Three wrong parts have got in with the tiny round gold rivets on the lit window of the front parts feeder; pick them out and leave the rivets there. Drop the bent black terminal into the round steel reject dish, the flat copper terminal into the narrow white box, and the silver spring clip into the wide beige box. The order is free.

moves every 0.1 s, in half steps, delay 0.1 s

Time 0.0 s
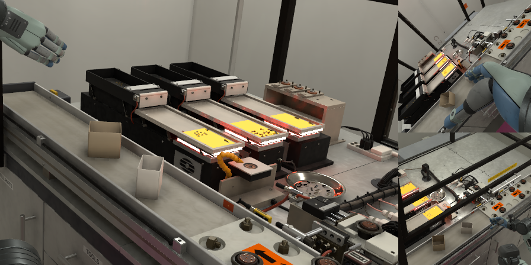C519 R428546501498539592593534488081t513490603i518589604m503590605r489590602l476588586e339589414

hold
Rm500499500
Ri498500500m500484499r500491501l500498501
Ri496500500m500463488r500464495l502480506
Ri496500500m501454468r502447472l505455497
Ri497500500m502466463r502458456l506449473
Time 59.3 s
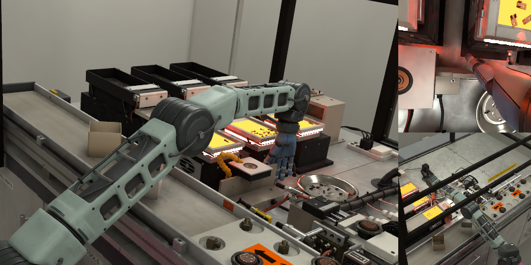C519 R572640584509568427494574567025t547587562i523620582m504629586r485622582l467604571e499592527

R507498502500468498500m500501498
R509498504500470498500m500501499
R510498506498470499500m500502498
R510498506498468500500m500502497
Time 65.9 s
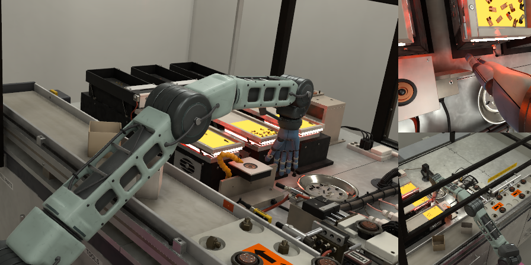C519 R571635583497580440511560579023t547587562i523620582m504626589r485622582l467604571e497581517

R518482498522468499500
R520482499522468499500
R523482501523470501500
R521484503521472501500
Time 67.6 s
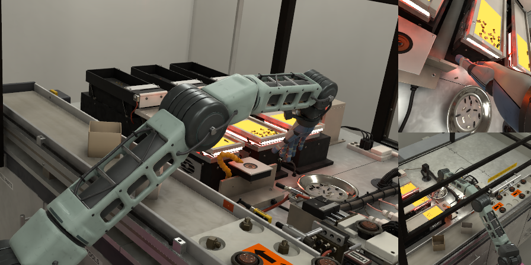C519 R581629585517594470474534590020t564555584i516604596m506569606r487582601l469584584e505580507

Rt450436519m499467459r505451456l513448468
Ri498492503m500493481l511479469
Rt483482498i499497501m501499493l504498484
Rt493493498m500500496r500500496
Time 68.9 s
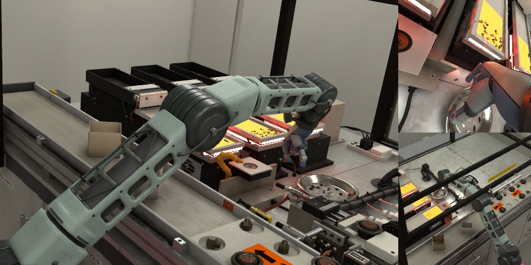C519 R581632587517595473470531590036t513504598i513569593m505536563r492534555l482533550e506581507

R496512507505494503500t500511495i501489500e503506503
R496514507507494502500t501510498i501490500
R494516510507494502500t501511500i500495500
R496518507507494502500t501508500i500496500
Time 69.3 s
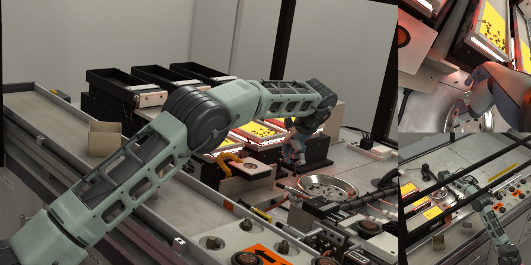C519 R580636589517596478466527590016t514518590i514556592m505536562r492534555l482533550e507582507

R496518509506492501500t501505500i500498500
R496516507506492501500t500498499i501493498m500500499
R496516507507494502500t500497500i500499500m501500500
R496516509507494502500t500501499i501497499
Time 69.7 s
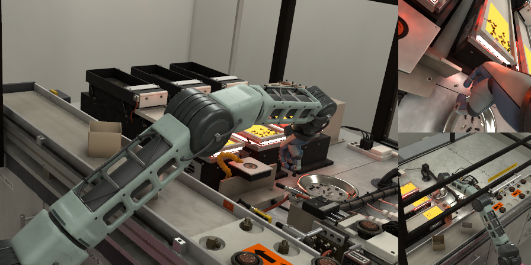C519 R579640591517597483461522589009t514523590i515552591m505536562r492534555l482533550e508583506

R496518509507492502500t501510496i502492496m500501498r500500498l501500498
R496518509507492502500t500501500i500500499m500501500r500500501l501500500
R496516509507494502500t500499501i499504501r500500501
R496516509507494502500
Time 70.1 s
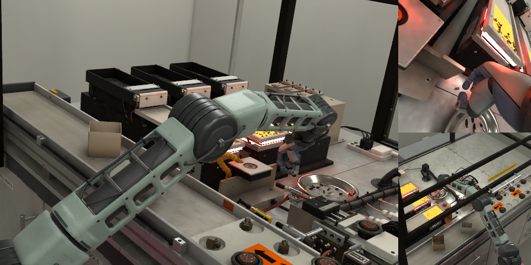C519 R579645593515598489455517588004t515527589i516549589m505537561r492534555l482533549e511585505

R498514507507492502500i499503502
R498514507504492501500
R498514507504494501500
R496514507505494503500
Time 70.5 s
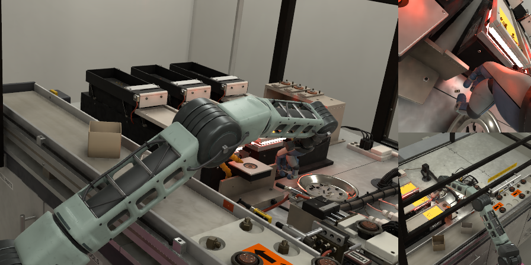C519 R579648595514599494451513586008t515525590i515554592m506537562r492534556l482533550e513588505

R498512507505494503500
R498510507504496501500
R497510505504496501500
R497508503504496501500
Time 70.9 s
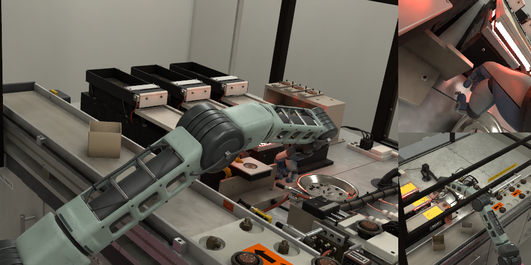C519 R578652597513599498447509585008t515525590i515554592m506537562r492534556l482533550e514590505

hold
R498498500
hold
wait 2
R500502500
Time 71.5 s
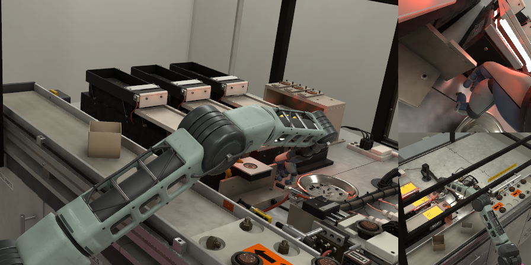C519 R578653597513599499446507584008t515525590i515554592m506537562r492534556l482533550e515590505

R500506500
R500508500
R500508500
R500510500
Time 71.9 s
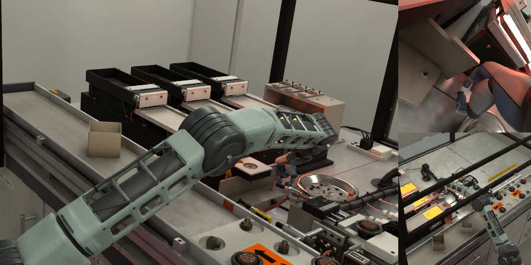C519 R579655597513599499446507584008t515525590i515554592m506537562r492534556l482533550e515591505

R500508500
R498506500
R498506499
R498506499
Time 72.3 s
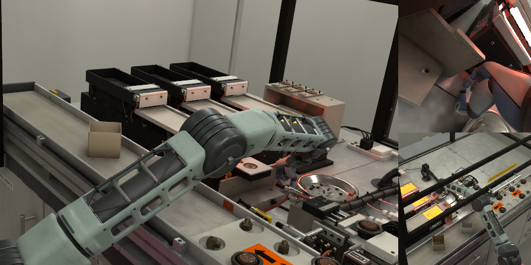C519 R579657597513599499446508584008t515525590i515554592m506537562r492534556l482533550e516592505

R498504499
R498504500
R498496500
hold
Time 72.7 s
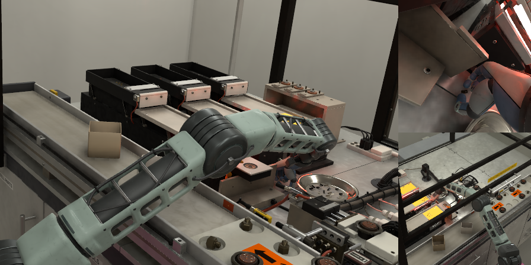C519 R579657598513599499446507584008t515525590i515553591m506537562r492534556l482533550e516592505

Ri500501500
hold
R498498499
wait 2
R500498500
R500500500
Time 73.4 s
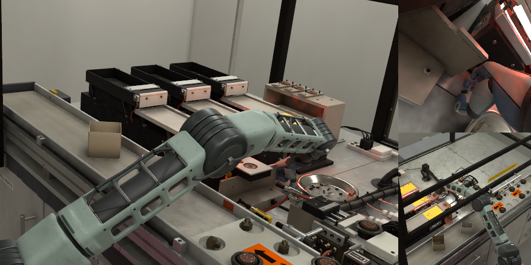C519 R579658597513599499446507584008t515525590i515554591m506537562r492534556l482533550e516592505

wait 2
Rt500505500i500496500
hold
R498500499i500496500
Ri500496500
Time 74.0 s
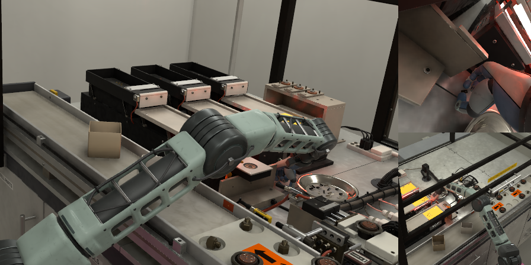C519 R579658598513599499446507584003t515529590i515551591m506537562r492534556l482533550e516592505

Ri500496501
Rt500502500i500496501
Rt500503500i500496501
Rt500504500i501496500
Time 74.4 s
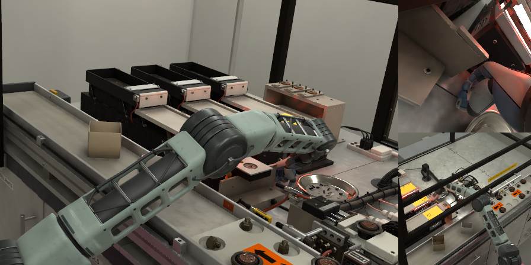C519 R579658597513599499446507584000t515530590i516546591m506537562r492534556l482533550e516592505

Rt500499500i500499500
Rt500502498i500498498m500500499r500500499l500500499
Rm500500498r500500498l500500498
Rt500503499i500498499m500500497r500500497
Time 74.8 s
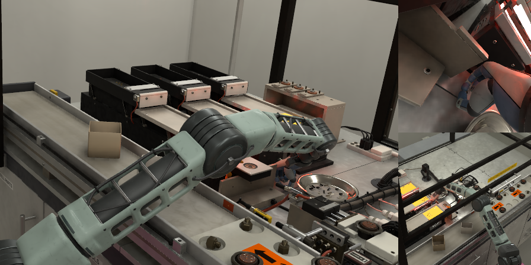C519 R579658597513599499446507584000t514530590i516545591m506537561r492534555l482533550e516592505

Rl500500498
hold
Rm500500498r500501498l500500498
hold
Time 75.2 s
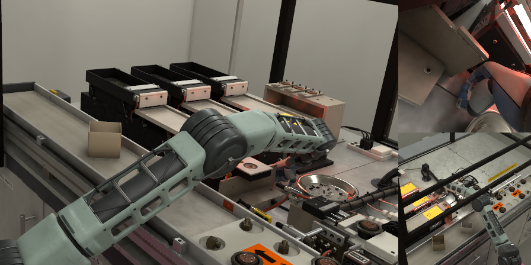C519 R579658597513599499446507584000t514531590i516545591m506537558r492534552l482533547e516592505

R498496500
R498490500
R498484500
R500478498
R501476496501504498500
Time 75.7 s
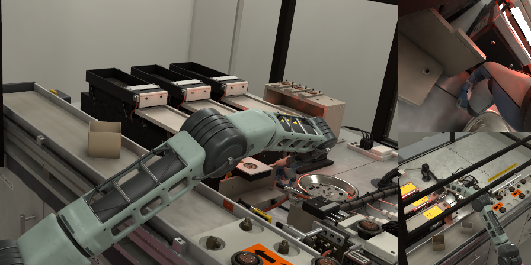C519 R579656597512599499446508584000t514531590i516546592m506537557r492534551l482533546e516592505

R503474495503508495500
R507472494505508495500
R509472494505508495500
R512472491505508495500
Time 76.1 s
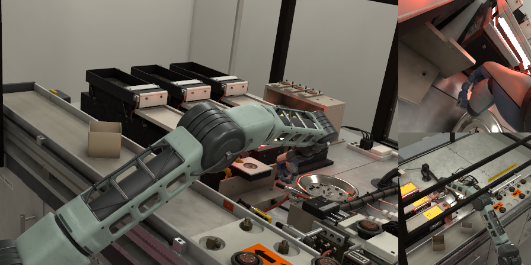C519 R580651596515599501451507587000t514531590i516546592m506537557r492534551l482533546e514587503

R517474492507506494500
R521478493507506494500
R523482492507504494500
R527486491507502496500
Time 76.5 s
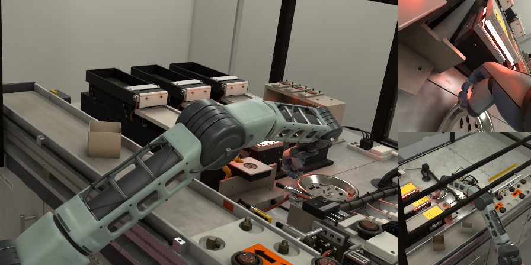C519 R585646595520598505455505589000t514531590i516546592m506537557r492534551l482533546e514586500

R527492491507502496500
R527498493505500495500
R529502493505500495500
R527506493505500495500
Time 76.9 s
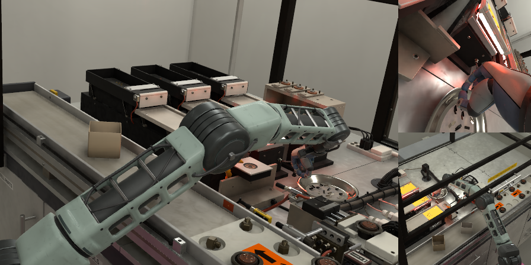C519 R591645594523597509456502590000t514531590i516546592m506537557r492534551l482533546e517589499

R527506493505498495500
R526510496505496495500
R524512496505498495500
R520510497505498495500
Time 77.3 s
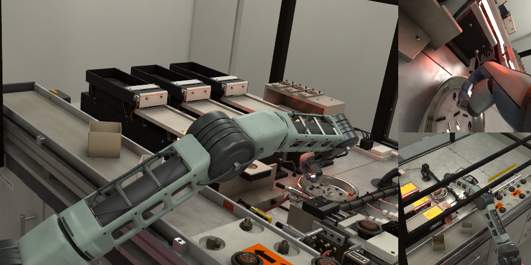C519 R598648593526596513454501589000t514531590i516546592m506537557r492534551l482533546e520593498

R518512498
R514510499501498498500
R508504498
R503502497501500498500
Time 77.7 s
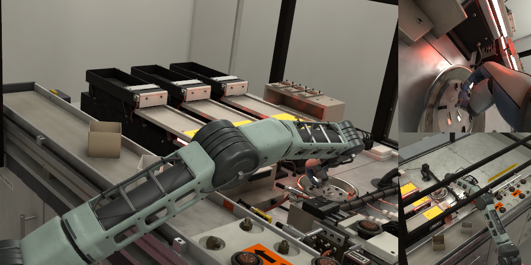C519 R601650592528595515453500588000t514531590i516546592m506537557r492534551l482533546e522596498

hold
hold
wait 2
R498496500t501502499
Rt500501500i500499500
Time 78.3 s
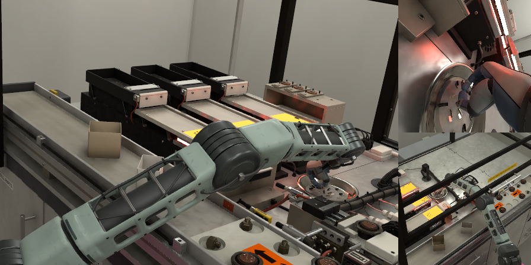C519 R602651592529594516453500588000t514531590i516546592m506537557r492534551l482533546e522596498

Rt500499500i500501500
Rt500497500i500503500
Rt500496500i500504500
Rt500496500i499506500m500500502r500500502l500500501
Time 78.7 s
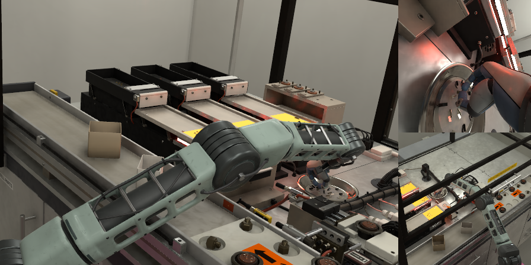C519 R602650592529594515453500588000t515529591i516547592m506537557r492534551l482533546e522596498

Rm500500504l500500502
Rl500500502
Rm499500503r500500502
Rl500500501
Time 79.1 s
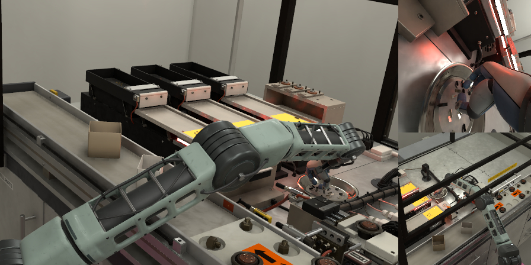C519 R602650592529594515453500588006t514526591i515553592m505537562r492534554l482533548e522596498

Rl500500501
Rr500500501
Rl501500501
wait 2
R498484499505498503500t500495500i500505500
R498468499511496503500t499494500i499507500
R493452498515496494500
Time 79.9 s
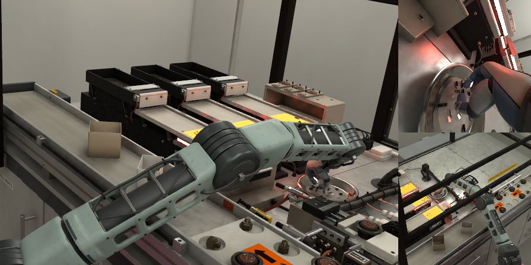C519 R602649592527594518452497588010t514523591i515555592m505537562r492534555l482533550e523596496

R487438499517496484500
R477424497519496477500t500499500
R467418498519494475500
R452412497510492483500
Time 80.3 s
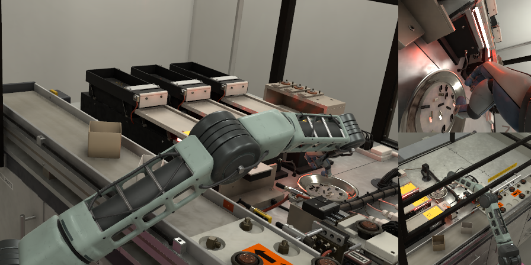C519 R599635592538587531449492586016t514520591i514560592m505537562r492534555l482533550e518583487

R438412499502492493500
R423418498500490498500
R415430498498490500500
R407442498498490500500
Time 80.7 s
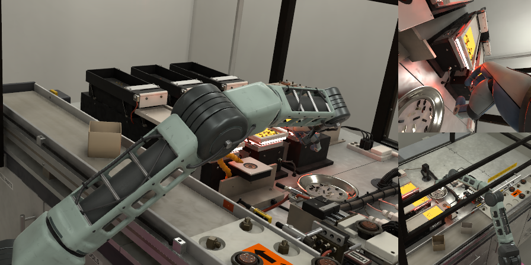C519 R585617592541584536443493582016t514520590i514560592m505537562r492534555l482533550e507569482

R401450499500490500500
R395462499500490500500
R394474497500490500500
R390482498500488502500
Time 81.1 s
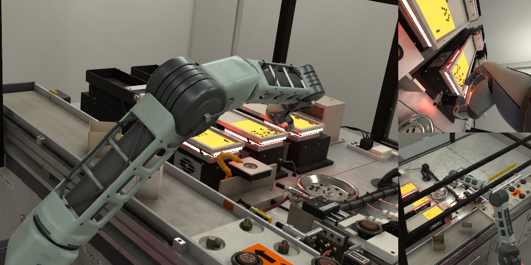C519 R563608592538584538437493577016t514520590i514560592m505537562r492534555l482533550e495557475

R393490499497490505500
R403498501488492511500
R414504500480492519500
R432514500477494522500
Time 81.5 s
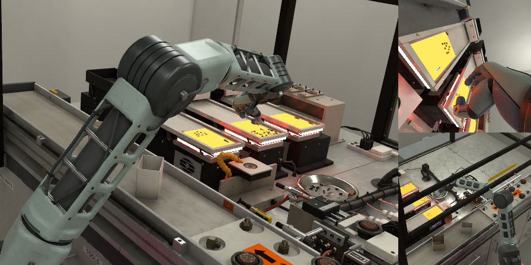C519 R541607592530588536432493573016t514520590i514560592m505537562r492534555l482533550e486551474

R449518500480498517500
R465520500488498511500
R478520501493498506500
R490512500497500503500
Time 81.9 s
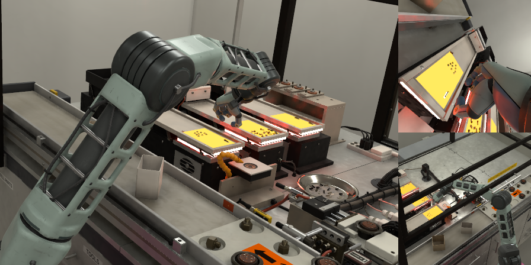C519 R531612592519595526431494572016t514520590i514560592m505537562r492534555l482533550e485552477

hold
hold
R501508504491500504500
R506518509479502507500
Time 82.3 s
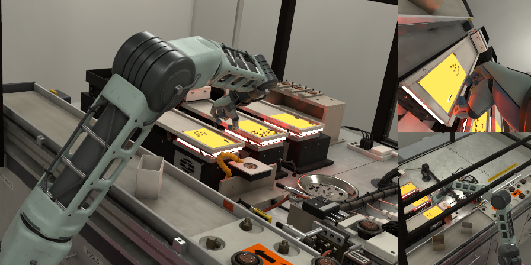C519 R531613592518595524431495573016t514520590i514560592m505537562r492534555l482533550e486552479

R508526515473502509500
R507528513469502510500
R507530511467502510500
R504528509471500509500
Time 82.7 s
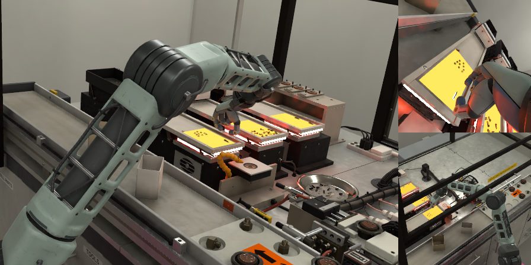C519 R532619594511599503432505574016t514520590i514560592m505537562r492534555l482533550e491559490

R503522505483500506500
R500514502
R498508500
R498504499500500500500
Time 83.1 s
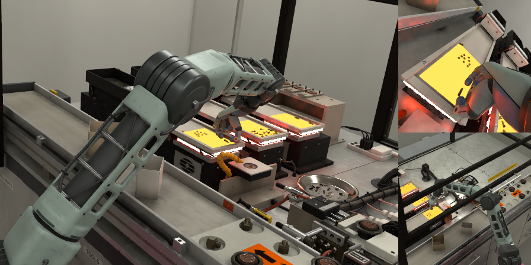C519 R533624595507599493432510573016t514520590i514559591m505537562r492534555l482533550e493562494

R498502499
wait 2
Rt500504500i500497501
Rt501505500i501496501
R500502498
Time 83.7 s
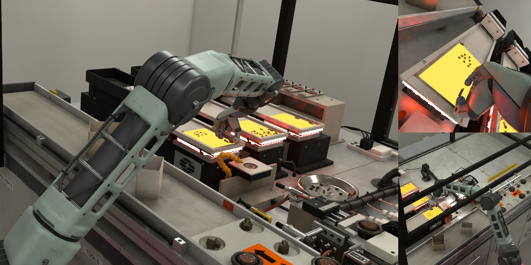C519 R533624595507599493432510573013t514522591i514557591m505537562r492534555l482533550e493563494

Ri500496501
Ri500496501
Rt500502500i500496501
Rt500502500i501496501
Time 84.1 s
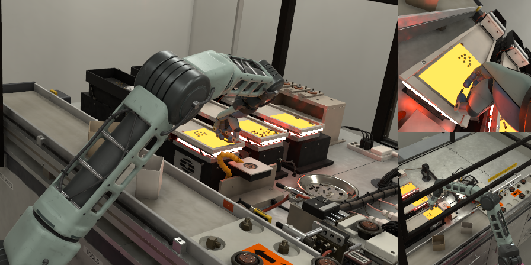C519 R533624595507599493432510573007t515525591i515552591m505537562r492534555l482533550e493563494

Rt500503500i501496500
Rt500503500i500496501
Rt500503500i500496501
Rt500503500i499501501
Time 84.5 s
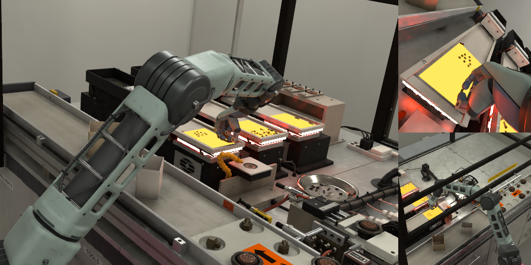C519 R533625595507599493432510573001t515528591i516547591m505537562r492534555l482533550e493563494

Rt500504500
Rt500504500
Rt500504500
Rt500504500i500501500
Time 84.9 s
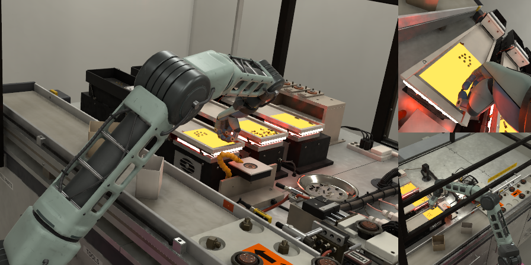C519 R533624595507599493432510573000t515532590i515548592m505537562r492534555l482533550e493563494

hold
Rt500503500
Rt500503500
Rt500499500i500499500
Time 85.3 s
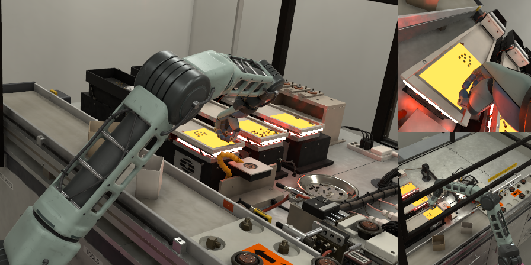C519 R533624595507599493432510573000t514535590i515549592m505537562r492534555l482533550e493563494

Rt501501499i501496499m500500498r500500499l500500499
Rm500500497r500500498l500500498
hold
Rt500502500i500497499m500500497r500500498l500500498
Rr500500498l500500498
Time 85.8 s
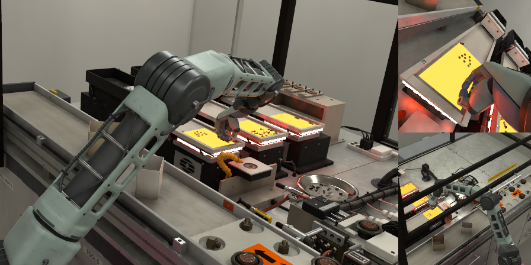C519 R533625595507599493432510573000t515535589i516548591m505537559r492534553l482533548e493563494

hold
Rm500500497r500500498l500500498
R500498498
R500496498
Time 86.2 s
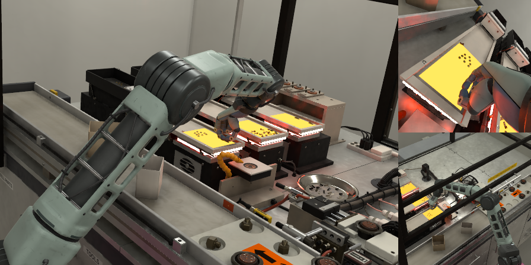C519 R533624595507599492432510573000t514535589i516548592m505537556r492534551l482533545e493563494

R498492499r500501498l500501499
R498488499t500502499i500498499
R498490500
R498494500
